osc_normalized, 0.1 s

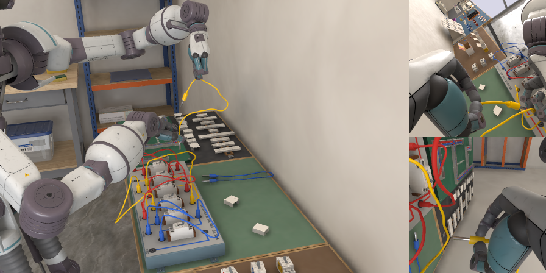R 536 271 218, 65 55 -53, -61 79 7, 0, tips 22 43 133, 28 69 134, 9 55 79. L 597 323 427, 1 -3 -100, -47 88 -3, 0, tips 25 -49 134, 28 -65 136, 9 -56 78. Base. Camera 1005 -1167 843, -24 89 -38, 97 24 -4

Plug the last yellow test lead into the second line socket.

[0.000, 0.004, -0.151, 0.000, 0.000, 0.000, 1.00, 0.000, 0.000, 0.000, 0.000, 0.000, 0.000, 0.000, 0.000, 0.000, -0.004, 0.000, -0.072, 0.000, 0.000, 0.000, 0.99, 0.000, 0.000, 0.000, 0.000, 0.000, 0.000, 0.000, 0.000, 0.000, 0.000, 0.000, 0.000]
